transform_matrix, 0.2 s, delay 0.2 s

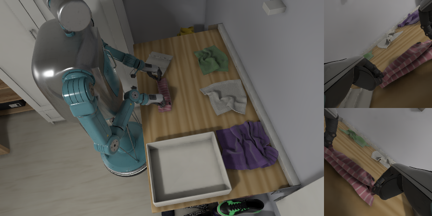R 343 -65 831, 21 8 -98, 98 -5 20, 0, tips 17 42 123, 17 54 124, 3 44 124. L 354 136 832, 20 -10 -98, -98 5 -20, 0, tips 13 -47 121, 23 -53 125, 4 -54 125. Base. Camera 328 -798 1915, 1 55 -84, 98 -18 -11
right matrix: 0.035 0.978 0.205 0.343 0.996 -0.051 0.076 -0.065 0.085 0.202 -0.976 0.831; gripper: 0.000; thumb: 0.017 0.042 0.123; index: 0.017 0.054 0.124; middle: 0.003 0.044 0.124
left matrix: -0.069 -0.978 0.196 0.354 -0.994 0.050 -0.100 0.136 0.088 -0.202 -0.975 0.832; gripper: 0.000; thumb: 0.013 -0.047 0.121; index: 0.023 -0.053 0.125; middle: 0.004 -0.054 0.125
base: 0.000 0.000 0.000

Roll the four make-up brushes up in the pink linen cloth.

right matrix: 0.022 0.978 0.208 0.342 0.996 -0.038 0.076 -0.065 0.083 0.206 -0.975 0.830; thumb: 0.019 0.068 0.110; index: 0.020 0.036 0.116; middle: 0.006 0.036 0.119
left matrix: -0.060 -0.979 0.197 0.349 -0.994 0.041 -0.098 0.137 0.088 -0.202 -0.975 0.830; thumb: 0.019 -0.070 0.109; index: 0.019 -0.033 0.115; middle: 0.005 -0.043 0.119
